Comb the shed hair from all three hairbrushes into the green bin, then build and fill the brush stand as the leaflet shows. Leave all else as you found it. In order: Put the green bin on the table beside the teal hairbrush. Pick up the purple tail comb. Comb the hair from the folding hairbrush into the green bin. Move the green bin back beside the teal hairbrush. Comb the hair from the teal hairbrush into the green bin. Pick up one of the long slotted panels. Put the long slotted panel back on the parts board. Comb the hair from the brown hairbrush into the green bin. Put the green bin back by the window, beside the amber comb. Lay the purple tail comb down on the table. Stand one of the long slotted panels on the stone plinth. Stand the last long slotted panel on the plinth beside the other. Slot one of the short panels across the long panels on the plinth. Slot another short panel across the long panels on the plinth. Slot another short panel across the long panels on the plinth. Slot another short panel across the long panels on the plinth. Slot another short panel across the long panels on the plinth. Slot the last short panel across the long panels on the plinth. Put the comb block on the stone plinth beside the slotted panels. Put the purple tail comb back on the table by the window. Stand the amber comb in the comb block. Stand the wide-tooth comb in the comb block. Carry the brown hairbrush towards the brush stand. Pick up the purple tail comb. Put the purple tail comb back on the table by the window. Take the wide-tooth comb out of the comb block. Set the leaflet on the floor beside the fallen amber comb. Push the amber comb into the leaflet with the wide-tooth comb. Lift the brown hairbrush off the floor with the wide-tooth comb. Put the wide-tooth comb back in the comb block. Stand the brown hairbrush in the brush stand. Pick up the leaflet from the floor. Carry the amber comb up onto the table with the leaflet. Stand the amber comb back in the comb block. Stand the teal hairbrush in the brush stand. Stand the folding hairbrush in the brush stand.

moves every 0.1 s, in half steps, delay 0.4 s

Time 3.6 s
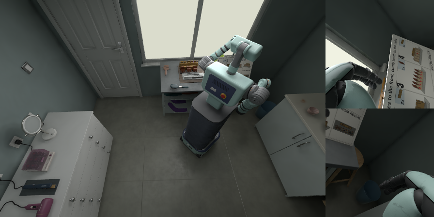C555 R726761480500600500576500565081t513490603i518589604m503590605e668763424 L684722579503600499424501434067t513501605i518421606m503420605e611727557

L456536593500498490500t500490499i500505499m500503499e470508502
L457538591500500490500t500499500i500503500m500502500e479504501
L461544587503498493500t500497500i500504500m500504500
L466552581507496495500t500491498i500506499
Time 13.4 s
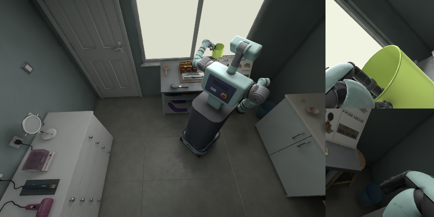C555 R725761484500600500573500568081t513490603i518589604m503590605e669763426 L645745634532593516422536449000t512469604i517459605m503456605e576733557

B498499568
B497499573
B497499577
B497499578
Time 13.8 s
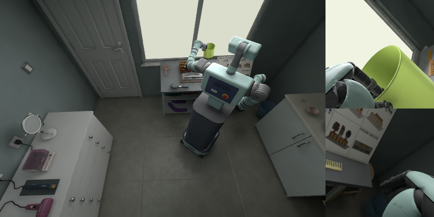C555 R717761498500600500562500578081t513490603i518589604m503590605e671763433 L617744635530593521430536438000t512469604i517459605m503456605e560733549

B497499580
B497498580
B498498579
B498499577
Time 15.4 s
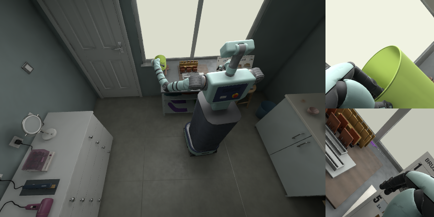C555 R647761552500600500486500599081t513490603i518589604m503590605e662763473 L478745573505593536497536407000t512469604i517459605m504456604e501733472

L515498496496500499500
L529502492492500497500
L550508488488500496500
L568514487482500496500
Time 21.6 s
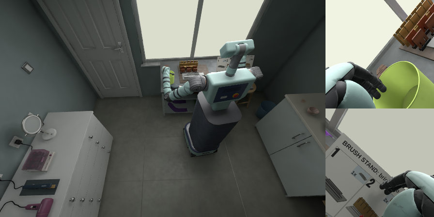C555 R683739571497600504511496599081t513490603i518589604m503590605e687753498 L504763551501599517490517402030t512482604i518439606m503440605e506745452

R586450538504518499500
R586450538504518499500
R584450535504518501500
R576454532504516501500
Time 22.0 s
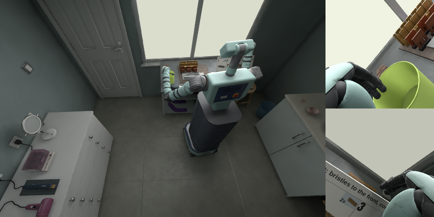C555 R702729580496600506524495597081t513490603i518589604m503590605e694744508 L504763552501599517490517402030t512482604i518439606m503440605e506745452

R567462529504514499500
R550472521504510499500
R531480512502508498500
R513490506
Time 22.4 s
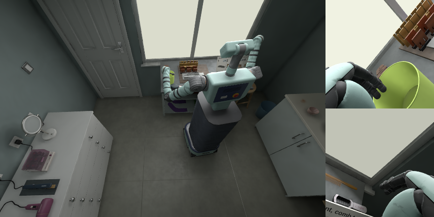C555 R720718589496600508537494593081t513490603i518589604m503590605e703732515 L504763551501599517490517402030t512482604i518439606m503440605e506745452

R502496500
hold
hold
hold
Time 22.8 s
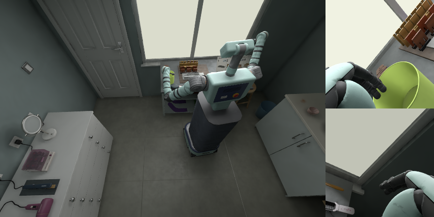C555 R730713593496599510544493590081t513490603i518589604m503590605e708723518 L504763551501599517490517402030t512482604i518439606m503440605e506745452

hold
R499496496
R499494496 L498498498
hold
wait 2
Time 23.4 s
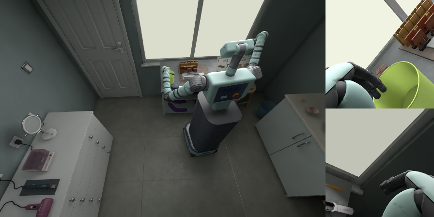C555 R730713593497599510544493590081t513490603i518589604m503590605e709723518 L504763551501599517490517402030t512482604i518439606m503440605e506745452

Rm500499500
Ri498500500m500487500
Ri497500500m500460488
Ri496500500m501454471
Ri497500500m502465461
Rm502484469
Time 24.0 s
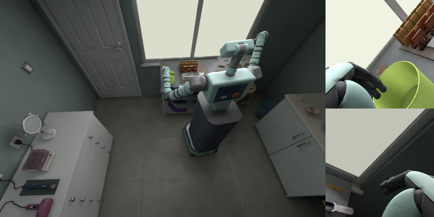C555 R730713593497599510544493590081t513490603i518589604m503589605e708723518 L504763551501599517490517402030t512482604i518439606m503440605e506745452

Ri499500500
hold
Rm500500498
B500500503
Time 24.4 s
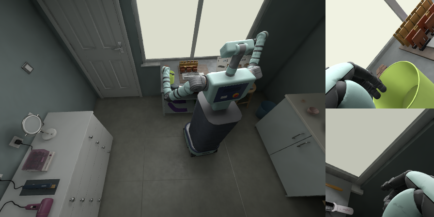C555 R730713593497599510544493590063t513490603i514589604m504541579e708723518 L504763551501599517490517402030t512482604i518439606m503440605e506745452

B499499511
B498499521
B498498532
B497497542
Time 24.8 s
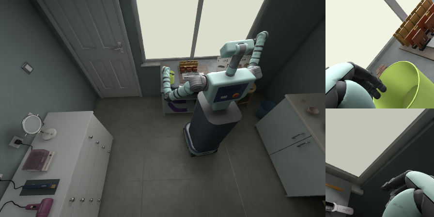C555 R730713593497599510544493590061t513489603i513589604m505536563e708723518 L504763551501599517490517402030t512482604i518439606m503440605e506745452

B496497551
B496497560
B496496567
B495495572
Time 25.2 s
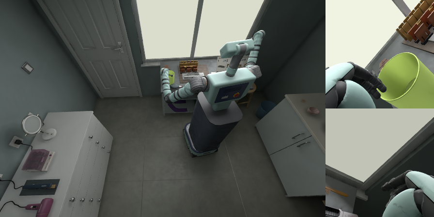C555 R721713599496599510538493592061t513489603i513589604m505537562e704723523 L498763544500599517496517401030t512482604i518439606m503440605e506745445

B495495575
B495495577
B495495577
B495495576
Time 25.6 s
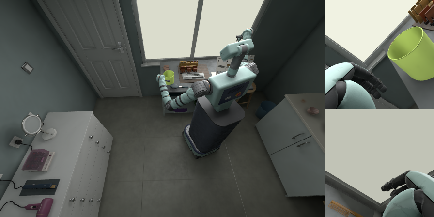C555 R692713614495599509521493597061t513489603i513589604m505537562e690723536 L483763520497599516514517402030t512482604i518439606m503440605e508745424

B495496574
B495496569
B496496563
B497496555
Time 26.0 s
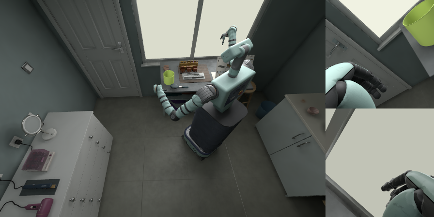C555 R653713626493599507498493600061t513489603i513589604m505537562e668723549 L471763485493599515536517408030t512482604i518439606m503440605e518745398

R501498499 B497497546
B497498536
B498499526
B499499515
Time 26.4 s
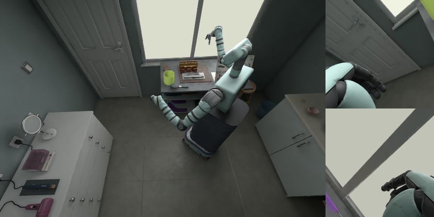C555 R615713627492599506477493597061t513489603i513589604m505537562e646723556 L467763452490599514555517418030t512482604i518439606m503440605e531745376

hold
hold
hold
hold
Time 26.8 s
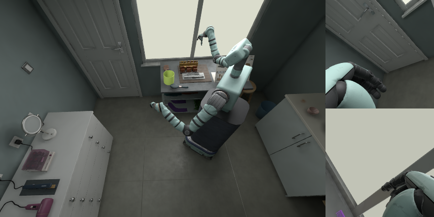C555 R594713625491599505466493594061t513489603i513589604m505537562e634723558 L468763434489599512564517425030t512482604i518439606m503440605e540745366

hold
hold
R502498499 L502500499
R502506499e494510499 L502508499e493500490
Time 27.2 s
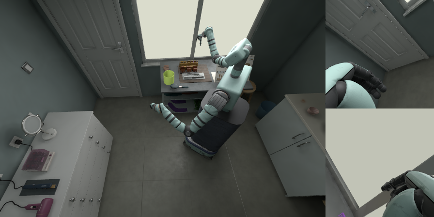C555 R593713625491599504465493593061t513489603i513589604m505537562e633723558 L468763433489599512565517425030t512482604i518439606m503440605e541745365

R502520499e490524500 L502518499e489504481
R499530498e487538502 L502530499e485514479
R499538498e485546503 L499540498e485522479
R500548500499500498500e486554501 L500548497e487528482
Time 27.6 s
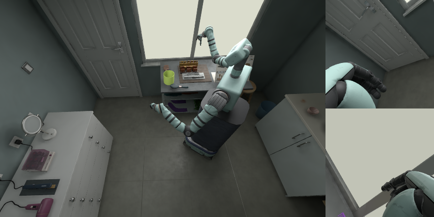C555 R593713625491599505465492593061t513489603i513589604m505537562e633723558 L468764433489599512564517425030t512482604i518439606m503440605e541745366

R500550500e487554499 L502550499500500500500e489528485
R502540499e487550502 L502542499e489528488
R503538498e487550502 L502538499e487528489
R503536498e485548503 L502536499e487530489
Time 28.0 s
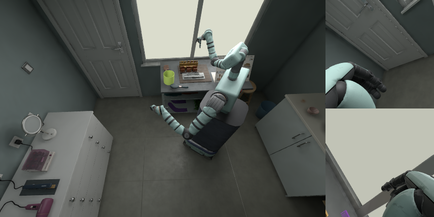C555 R593722625491600504465493593061t513489603i513589604m505537562e631731558 L468772433489599512565516425030t512482604i518439606m503440605e539748361

R502536499e484548505 L502536499e489530491
R499538498e484548505 L502538499500500497500e489530491
R500536497e482548506 L502536499e487530492
R502540499e481550504 L502538499e489530491
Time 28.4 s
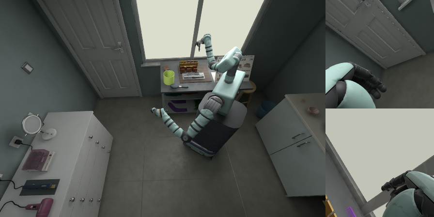C555 R592733625491600504465493593061t513489603i513589604m505537562e628742558 L468783433489599512565516425030t512482604i518439606m503440605e537755357

R502538499e479548505 L502538499e489530491
R502534499e477546506 L502536499e487528489
R503536498e475548506 L502538499e487528489
R502538499e474550504 L502538499e487528489
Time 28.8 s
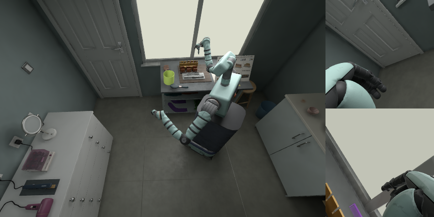C555 R592742625492600504465493593061t513489603i513589604m505537562e624753559 L468792433490599512565515425030t512482604i518439606m503440605e534761355

R502536499e469546505 L502536499e486526491
R503534498e465544506 L502534499e486524491
R503532498e459542505 L502532499501500502500e485520489
R503526498e450536506 L502526499e482514488
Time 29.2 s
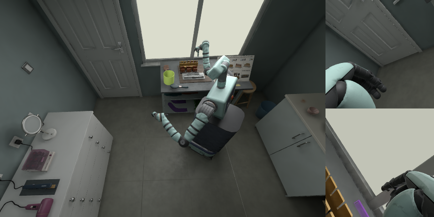C555 R592751625491600504465493593061t513489603i513589604m505537562e620764560 L468801433490599512565515425030t512482604i518439606m503440605e532768352

R503516498501500502500e445524505 L502516499e481504487
R503504498e453508500 L502504499501500502500e484492492
R505494496e476496498 L502494499e490488497
Re498498497
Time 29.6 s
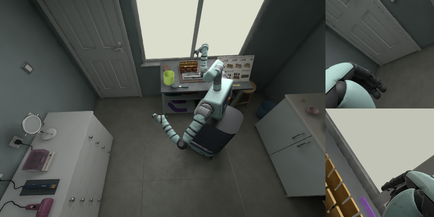C555 R592759625491600504465493593061t513489603i513589604m505537562e612775561 L468809433489599512565516425030t512482604i518439606m503440605e529772350

hold
hold
hold
R504502512500504503500t500505501i500495501
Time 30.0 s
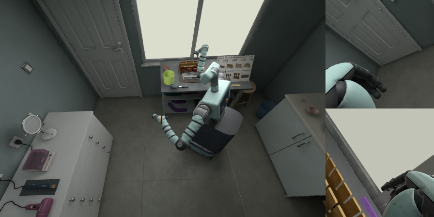C555 R593760625490599505465492593061t513489603i513589604m505537562e601777561 L468810433488599512565517426030t512482604i518439606m503440605e527771347

R513504528499508508500t500509500i500490498
R522510548499514516500t500511495i500489495
R531518567500518520500t500513489i500488488
R536530577498520518500t500512488i500489489
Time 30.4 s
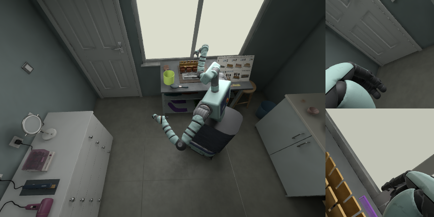C555 R593760625490599504465492593061t513490603i513589604m505537562e602777561 L468810433489599512565517426030t512482604i518439606m503440605e527771347

R537540579498522514500t500512491i500490492
R535552576497520507500t501511495i501490497
R533564570496516498500t501509498i501490499
R532570565495512494500t501510499i501495500
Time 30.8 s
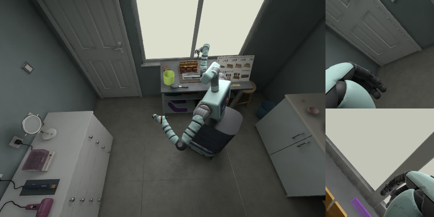C555 R597763637480598504477491597037t513505597i513572597m505537562e611777565 L468810433489599512565517426030t512482604i518439606m503440605e527771347

R532572561496512491500i501495500
R529572553496510491500t500501500i500498499
R522570544497508492500t500502498i501491496m500500498
R514562529498506494500t500498500i500498500m500500501
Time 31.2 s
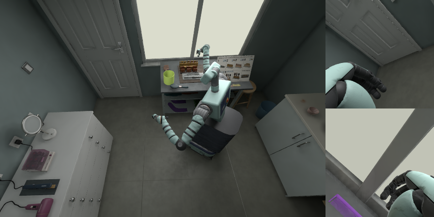C555 R604774652477597503489494599020t514516591i514561591m505537562e623775569 L468810433489599512565517426030t512482604i518439606m503440605e527771347

R506552515499504496500t500502500m500500501
R499536506t501507498i501495499m500500499
R497522500t500501500i500501501m499500500
Rt500503499i500496499m500500499
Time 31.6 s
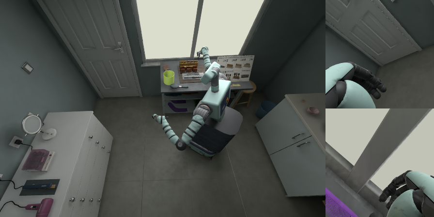C555 R610792665484599499496500600010t514522590i515554589m505537561e629770572 L468810433489599512565517426030t512482604i518439606m503440605e527771347

R500500497t500498502i499503502m500500501
hold
Rt500498501
R500498497
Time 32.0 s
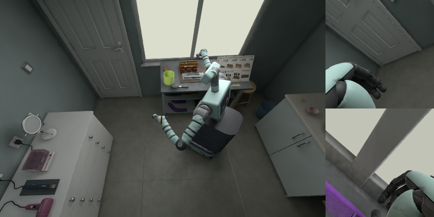C555 R610799667485599499498501600006t514526589i515553591m505537562e629769573 L468810433489599512565517426030t512482604i518439606m503440605e527771347

R502504496
R502512496
R501520494501502502500
R499526496
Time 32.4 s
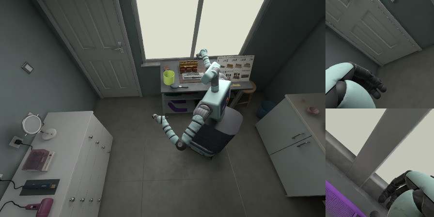C555 R610800667485599499498500600009t514524591i514554592m505537562e629769572 L468810433489599512565517426030t512482604i518439606m503440605e527771347

R498528497
R498526497
R498516497
R500510497
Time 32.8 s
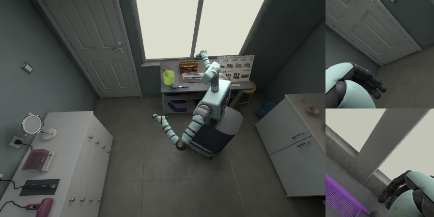C555 R610803666485599500498500600009t514524591i514555592m505537562e630771572 L468810433489599512565517426030t512482604i518439606m503440605e527771347

R500504497
R500504497
hold
Ri500501500
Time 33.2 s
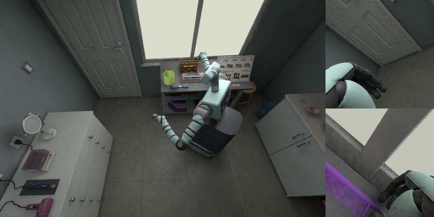C555 R609808666485599500498500600009t514524590i515554592m505537562e630773571 L468810433489599512565517426030t512482604i518439606m503440605e527771347

Rt500502500i500498500
Rt500504501i500496501
hold
Ri500496501
Rt500502500i500495500
Ri501495500
Rt500497500i501495500
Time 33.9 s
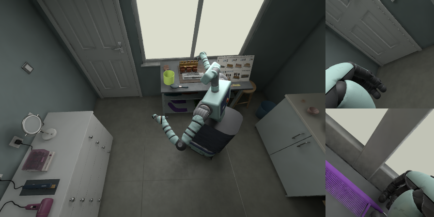C555 R609809666485599500498500600007t514525590i515553591m505537562e630773571 L468810432489599512565517426030t512482604i518439606m503440605e527771347

Ri501496500
Ri500496500
Rt500500501i499500500
Rt500503500i500499499m500500498
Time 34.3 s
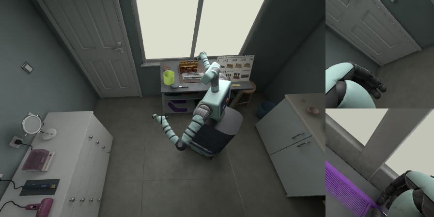C555 R609809666485599500498500600001t515529590i515548591m505537562e630773571 L468810432489599512565517426030t512482604i518439606m503440605e527771347

Rt500504500i500498499m500500497
Rt501504499
Rt500503500m500500497
hold
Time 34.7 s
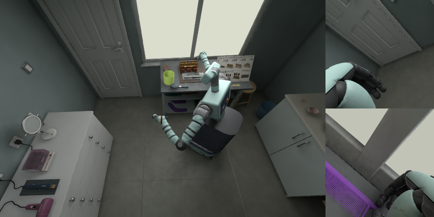C555 R609809666485599500498500600000t515527589i516544591m505537562e630773571 L468810433489599512565517426030t512482604i518439606m503440605e527771347

Ri500497499m500500497
hold
Rt500503499m500500497
hold
